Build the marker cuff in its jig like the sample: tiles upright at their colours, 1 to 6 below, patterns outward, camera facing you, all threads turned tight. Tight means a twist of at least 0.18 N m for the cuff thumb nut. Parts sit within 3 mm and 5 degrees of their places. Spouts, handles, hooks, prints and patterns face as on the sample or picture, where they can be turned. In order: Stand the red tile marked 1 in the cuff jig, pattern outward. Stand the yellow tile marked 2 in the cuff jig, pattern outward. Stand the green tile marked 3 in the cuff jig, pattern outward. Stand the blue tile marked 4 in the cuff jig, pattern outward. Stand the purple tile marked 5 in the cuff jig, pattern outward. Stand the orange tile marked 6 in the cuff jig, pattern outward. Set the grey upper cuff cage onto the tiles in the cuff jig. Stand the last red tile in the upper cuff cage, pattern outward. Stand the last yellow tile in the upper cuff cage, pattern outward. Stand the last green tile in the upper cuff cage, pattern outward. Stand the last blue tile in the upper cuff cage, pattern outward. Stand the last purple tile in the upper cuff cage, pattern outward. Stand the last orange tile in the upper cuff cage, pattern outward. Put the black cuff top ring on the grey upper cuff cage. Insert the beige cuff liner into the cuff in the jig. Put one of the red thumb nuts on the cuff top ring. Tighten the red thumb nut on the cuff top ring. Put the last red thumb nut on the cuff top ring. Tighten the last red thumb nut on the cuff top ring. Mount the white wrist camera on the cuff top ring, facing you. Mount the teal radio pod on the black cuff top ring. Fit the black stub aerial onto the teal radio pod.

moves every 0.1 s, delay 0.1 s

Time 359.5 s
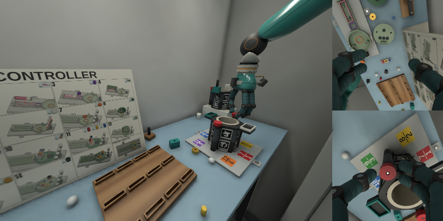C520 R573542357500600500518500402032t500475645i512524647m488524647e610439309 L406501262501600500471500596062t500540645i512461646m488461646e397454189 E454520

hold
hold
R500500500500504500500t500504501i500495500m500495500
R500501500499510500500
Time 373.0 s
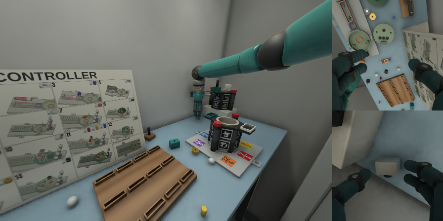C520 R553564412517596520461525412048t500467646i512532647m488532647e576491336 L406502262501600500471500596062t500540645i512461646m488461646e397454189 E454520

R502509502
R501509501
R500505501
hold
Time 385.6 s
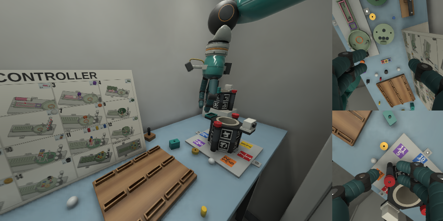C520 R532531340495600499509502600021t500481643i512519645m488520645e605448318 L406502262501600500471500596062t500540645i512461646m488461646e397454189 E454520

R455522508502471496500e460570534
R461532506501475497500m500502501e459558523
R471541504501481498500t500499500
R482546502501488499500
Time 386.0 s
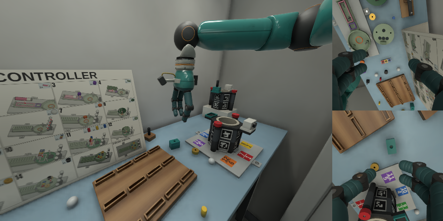C520 R514543344501600499468501595034t500474646i512525646m488525646e589479333 L406503262501600500471500596062t500540645i512461646m488461646e397454189 E454520

R490540501501494500500
R497531500
R500518500500499500500
R500507500
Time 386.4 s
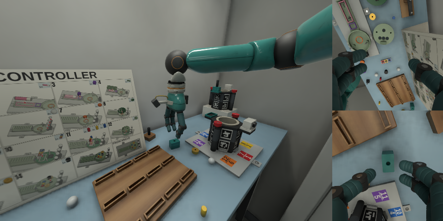C520 R510558344502600500461501592034t500474646i512525647m488525647e583490334 L406502262501600500471500596062t500540645i512461646m488461646e397454189 E454520

hold
hold
R501507500500501501500
R501513501
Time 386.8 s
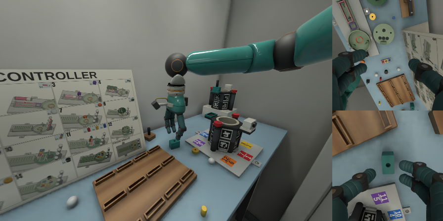C520 R510559344502600500460501592034t500474645i512525647m488525647e582491334 L406502262501600500471500596062t500540645i512461646m488461646e397454189 E454520

R501515501
R500514501
R499514500
R500512499
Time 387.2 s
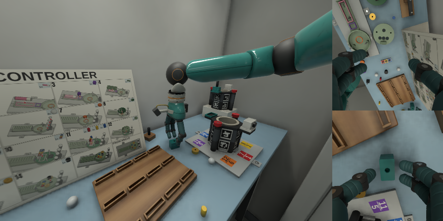C520 R510566344501600500461501592034t500474645i512525647m488525647e582494333 L406502262501600500471500596062t500540645i512461646m488461646e397454189 E454520

R501507500
hold
hold
Rt500504500i500496500m500496500
Rt500505500i500495500m500495500
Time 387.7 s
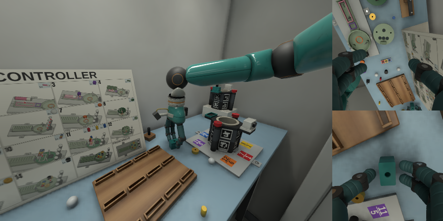C520 R510568344501600500461500592034t500474646i512525647m488525647e582496333 L406502262501600500471500596062t500540645i512461646m488461646e397454189 E454520

Rt500505500i500495500m500495500
Rt500505500i500495500m500495500
Rt500505500i500495500m500495500
Rt500505500i500495500m500495500
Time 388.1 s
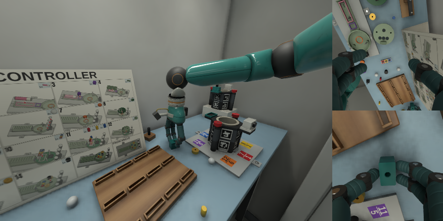C520 R511568344501600500461500592022t500480646i512519647m488519647e582496333 L406502262501600500471500596062t500540645i512461646m488461646e397454189 E454520

Rt500501500i500499500m500499500
Rt500513494i500490496m500490496
Rt500526487i500481491m500480491
Rt500533480i500474487m500474487
Rt500531482i500475488
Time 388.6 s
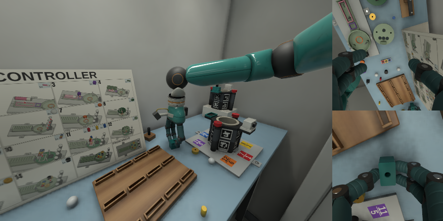C520 R511568344501600500461500592017t500482645i512517646m488517646e582496333 L406502262501600500471500596062t500540645i512461646m488461646e397454189 E454520

Rt500531482i500474488m500474488
hold
hold
R500491500
R500479500
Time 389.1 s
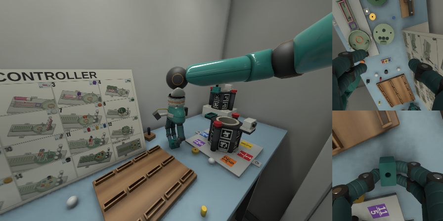C520 R511568344501600500461500592016t500483644i512517646m488517646e582496333 L406502262501600500471500596062t500540645i512461646m488461646e397454189 E454520

R502467501
R504459501
R507454502500499500500
R512453504500498500500
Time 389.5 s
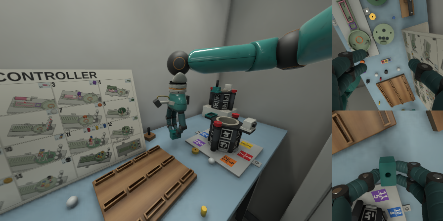C520 R511555345501600500461500592016t500483644i512517646m488517646e584489334 L406502262501600500471500596062t500540645i512461646m488461646e397454189 E454520

R518455507500496500500
R525460510500495500500
R534471513500494499500
R540482516499493499500
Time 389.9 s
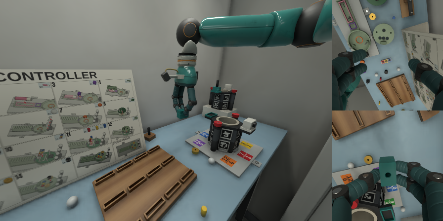C520 R519535348500600500456500590016t500483644i512517646m488517646e592475332 L406502262501600500471500596062t500540645i512461646m488461646e397454189 E454520

R543492518499493500500
R544500518500493500500
R543507517500493500500
R538510516500493500500
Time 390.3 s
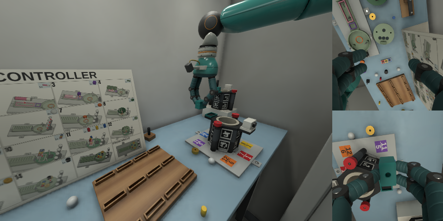C520 R538531355501600500447501585016t500483644i512517646m488517646e603458323 L406502262501600500471500596062t500540645i512461646m488461646e397454189 E454520

R524514511
R510515505500498500500
R503511501
hold
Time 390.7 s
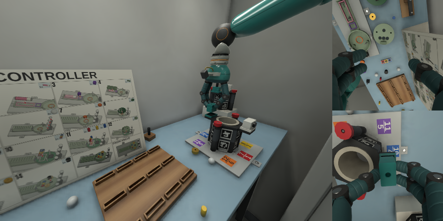C520 R549536360501600499441501581016t500483644i512517646m488517646e605450319 L406502262501600500471500596062t500540645i512461646m488461646e397454189 E454520

hold
hold
R500501500501501500500
R501503501502502501500
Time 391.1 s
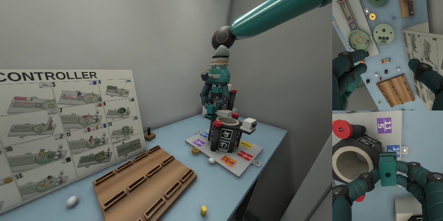C520 R549537360501600500441501581016t500483644i512517646m488517646e605451319 L406502262501600500471500596062t500540645i512461646m488461646e397454189 E454520

R502505501502502501500
R502506500502502501500
R501506500
R501505500t500530483m500473487
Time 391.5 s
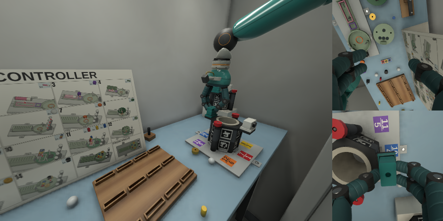C520 R550539361499600503443497582016t500483644i512517646m488517646e605449319 L406502262501600500471500596062t500540645i512461646m488461646e397454189 E454520

R501506500500500500500
R500500500
hold
hold
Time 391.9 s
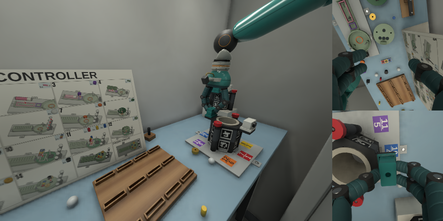C520 R550540361499600503443497582016t500483644i512517646m488517646e605450319 L406502262501600500471500596062t500540645i512461646m488461646e397454189 E454520

R501499500
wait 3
R501502500
R501505500
R501507500
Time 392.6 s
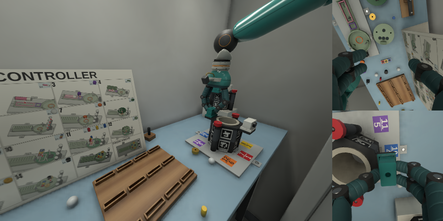C520 R550540361499600503443497582016t500483644i512517646m488517646e605450319 L406502262501600500471500596062t500540645i512461646m488461646e397454189 E454520

R501510500
R501512500
R501511500
R501512500
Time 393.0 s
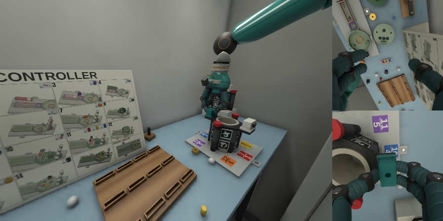C520 R550541361499600503443497582016t500483644i512517646m488517646e605451319 L406502262501600500471500596062t500540645i512461646m488461646e397454189 E454520

R501513500t500531483i500475489m500475489
hold
hold
R500503501500500500500
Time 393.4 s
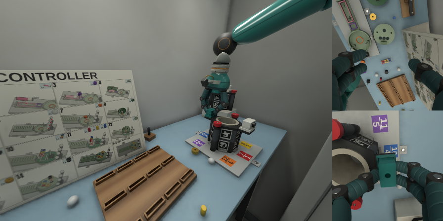C520 R550542361499600504443496582016t500483644i512516645m488516646e605452320 L406503262501600500471500596062t500540645i512461646m488461646e397454190 E454520

R501507500499500500500
R501510500
R500500501500500500500 L500501501
R501500500
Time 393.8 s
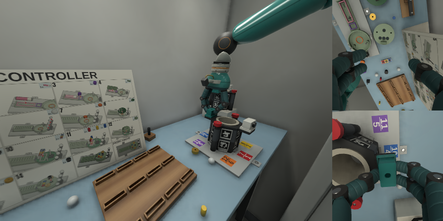C520 R550541361499600504443496582016t500483644i512517646m488517646e605451320 L406502262501600500471500596062t500540645i512461646m488461646e397454189 E454520

hold
hold
hold
R500501501
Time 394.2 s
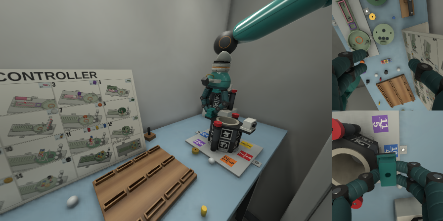C520 R550541361499600504443496582016t500483644i512517646m488517646e605450319 L406503262501600500471500596062t500540645i512461646m488461646e397454189 E454520

R501501500499500500500
R501500500
hold
hold
R501499500
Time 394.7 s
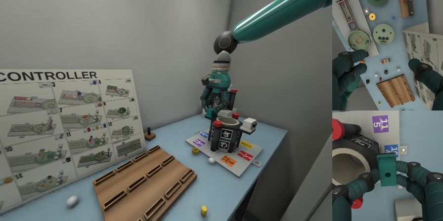C520 R550541361499600503443497582016t500483644i512517646m488517646e605450319 L406503262501600500471500596062t500540645i512461646m488461646e397454189 E454520

hold
Ri500474488m500474488
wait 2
Rt500516493i500486495m500486495
Rt500501500i500499500m500499500
Rt500499500i500501500m500501500
Rt500498500i500502500m500502500
Rt500497499i500503499m500503499
Rt500494500i500505500m500506500
Ri500505500m500505500
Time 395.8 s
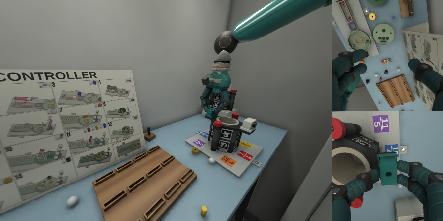C520 R550541361499600503443497582023t500480644i512520647m488520647e605450319 L406503262501600500471500596062t500540645i512461646m488461646e397454189 E454520

Rt500496501
hold
Rt500498501
R499497500
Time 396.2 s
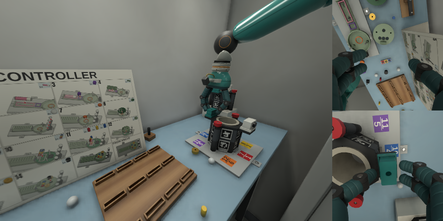C520 R550541361499600503443497582033t500475645i512525647m488525647e605450319 L406503262501600500471500596062t500540645i512461646m488461646e397454189 E454520

R499492500
R500488500
R500487500
R500491500
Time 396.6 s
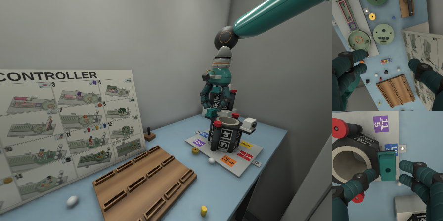C520 R550537361499600503443497582034t500474646i512525647m488525647e605448318 L406503262501600500471500596062t500540645i512461646m488461646e397454189 E454520

R500496500
hold
hold
hold
R493495500500497500500t500501500i500499500m500499500
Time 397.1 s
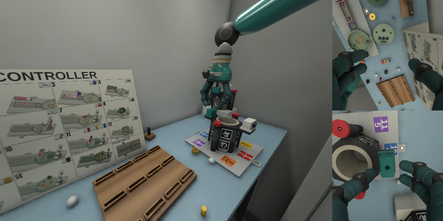C520 R550535361499600503443497582034t500474646i512525647m488525647e605446317 L406503262501600500471500596062t500540645i512461646m488461646e397454189 E454520

R483489500499493500500t500510497i500493498m500493498
R468489501499488501500t500503500i500497500m500496500
R456492501499484502500t500508498i500494499m500493499
R450495501499482502500t500518493i500485495m500485495
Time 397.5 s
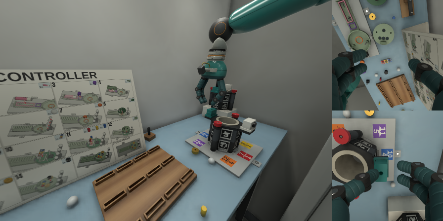C520 R542532361498600502435497576024t500480644i512521646m488521646e604454321 L406503262501600500471500596062t500540645i512461646m488461646e397454189 E454520

R448497502499480502500t500502500i500498500m500498500
R447499502499480502500t500493503i500504502m500504502
R447501501499481502500m500508503
R447505501499481502500t500494502
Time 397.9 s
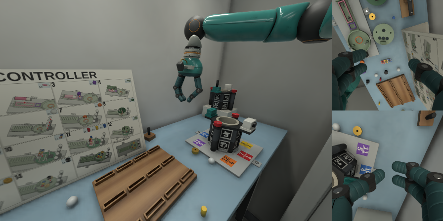C520 R519530361495600498416497554014t500485644i512516645m488516645e590477332 L406503262501600500471500596062t500540645i512461646m488461646e397454189 E454520

R449511501500481503500
R453520501500482503500
R458529502500485503500
R468537502500489502500
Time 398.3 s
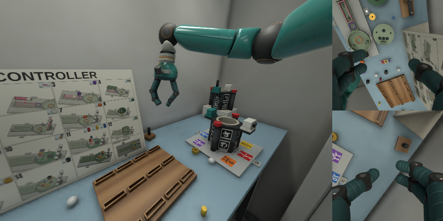C520 R496536361493600494404495527024t500479645i512520647m488520647e569487338 L406503262501600500471500596062t500540645i512461646m488461646e397454189 E454520

R480541501500493502500
R491535500
R498525500501499501500
R500513500
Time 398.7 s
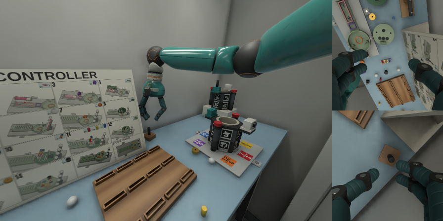C520 R487552361491599493402493516024t500479646i512520647m488520647e560496337 L406503262501600500471500596062t500540645i512461646m488461646e397454189 E454520

R500505500500500500500
hold
hold
hold
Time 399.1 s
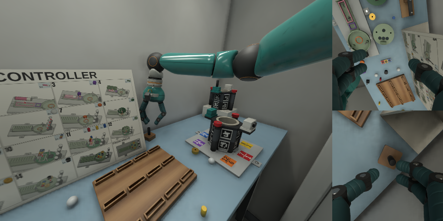C520 R486555362491599493401492515024t500479646i512520647m488520647e560498336 L405503262501600500471500596062t500540645i512461646m488461646e397454189 E454520

R497504500
R494510499
R495513499500500501500e496503500
R497513500
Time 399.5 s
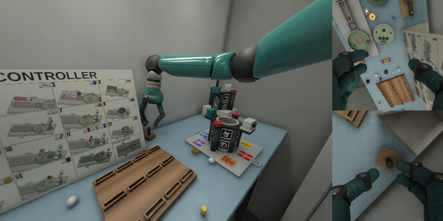C520 R485558361491599493401492515024t500479646i512520647m488520647e559499336 L405503262501600500471500596062t500540645i512461646m488461646e397454189 E454520

R499511501
R500511499
hold
R500502500
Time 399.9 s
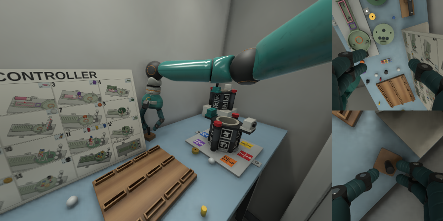C520 R484563361490599493402491515024t500479646i512520647m488520647e558500336 L406503262501600500471500596062t500540645i512461646m488461646e397454189 E454520

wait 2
Rt500504500i500496500m500496500
Rt500505500i500495500m500495500
Rt500505500i500495500m500495500
Rt500505500i500495500m500495500
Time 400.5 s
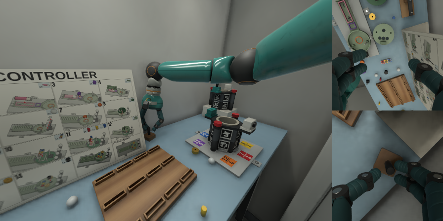C520 R484563361490599493402491515017t500482646i512517647m488517647e558501335 L405503262501600500471500596062t500540645i512461646m488461646e397454189 E454520

Rt500505500i500495500m500495500
Rt500505500i500495500m500495500
Rt500505500i500495500m500495500
Rt500501500i500499500m500495500
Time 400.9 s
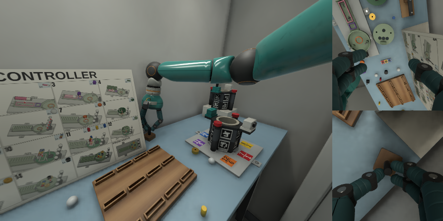C520 R484563361490599493402491515007t500488646i512512647m488511647e558501335 L406503262501600500471500596062t500540645i512461646m488461646e397454189 E454520

Rt500499500m500495500
Rt500502499i500497499m500499500
Rt500508497i500493497m500497498
Rt500514494i500489496m500493496
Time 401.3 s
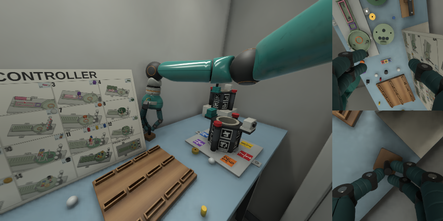C520 R484563361490599493402491515004t500488646i512512647m488507647e558501335 L406503262501600500471500596062t500540645i512461646m488461646e397454189 E454520

Rt500516492i500486494m500491495
Rt500514494
Rt500512494i500484493m500496498
Rt500511495
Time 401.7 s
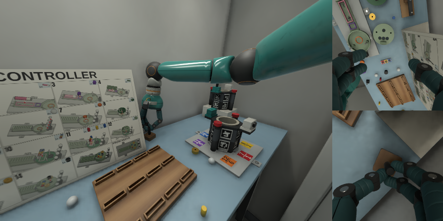C520 R484563361490599493402491515000t500492644i512513647m488501643e558501335 L406503262501600500471500596062t500540645i512461646m488461646e397454189 E454520

hold
R500498500
R500490500
R500480500
R502467500
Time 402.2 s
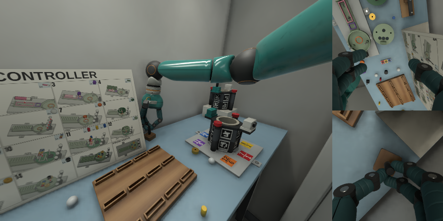C520 R484561361490599493402491515000t500492644i512513647m488501643e559500336 L406503262501600500471500596062t500540645i512461646m488461646e397454189 E454520

R505458500
R510453500500499500500
R515453499
R522455499
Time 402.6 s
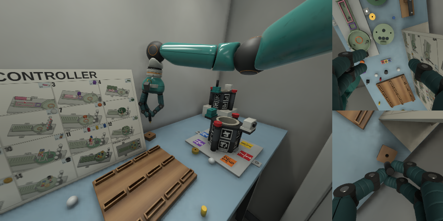C520 R487544361490599493402491515000t500492644i512513647m488501643e561492338 L405503262501600500471500596062t500540645i512461646m488461646e397454189 E454520

R529460500
R537468500
R543476500
R547484500
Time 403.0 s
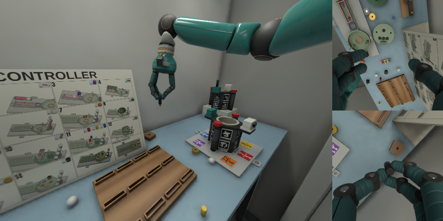C520 R499526361490599493402491515000t500492644i512513647m488501643e573483338 L405503262501600500471500596062t500540645i512461646m488461646e397454189 E454520

R549491500e543475486
R550497500e543471482
R550501501
R550503500
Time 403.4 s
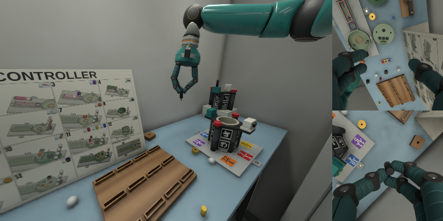C520 R521521362490599493402491515000t500492644i512513647m488501643e592472331 L405503262501600500471500596062t500540645i512461646m488461646e397454189 E454520

R550503500
R547506500e513438470
R542510500e500445475
R528513501e497471487
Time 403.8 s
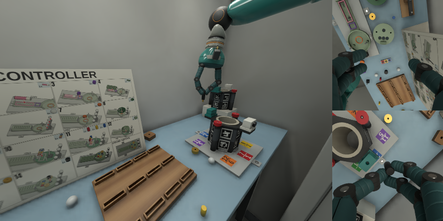C520 R542522360489599493402491515000t500492644i512513647m488501643e603448317 L404502262501600500472500596062t500540645i512461646m488461646e395453189 E454520

R513516501e498495498
R505509501t500510495i500483492e500502501
R501503500e500501501
Re500500500
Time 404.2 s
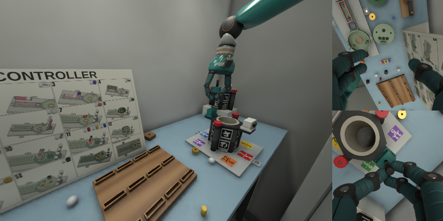C520 R550528362490599493401491514000t500492644i512513647m488501643e604442315 L406503262501600500471500596062t500540645i512461646m488461646e397454189 E454520

R501500500
hold
hold
R500500500
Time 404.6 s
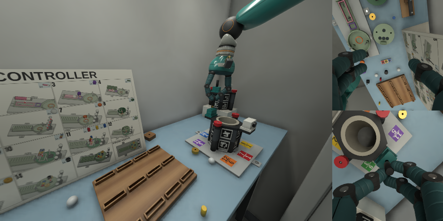C520 R551528362490599493401491514000t500492645i512512647m488501643e604442316 L405503262501600500471500596062t500540645i512461646m488461646e397454189 E454520

R500502500500501499500
R500504500499502498500
R500505500
R500505500
